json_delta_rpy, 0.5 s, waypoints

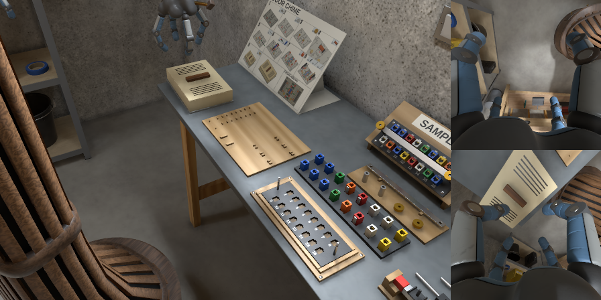R 607 32 204, 0 0 -100, -86 51 0, 97, tips 0 -58 179, 58 0 179, 0 59 179, -58 0 178. L 293 654 277, 0 0 -100, 39 -92 0, 195, tips 0 110 179, 110 0 179, 0 -110 179, -110 0 179. Base. Camera -300 -779 788, 61 43 -66, 57 -82 0

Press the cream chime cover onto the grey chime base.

{"done": true}
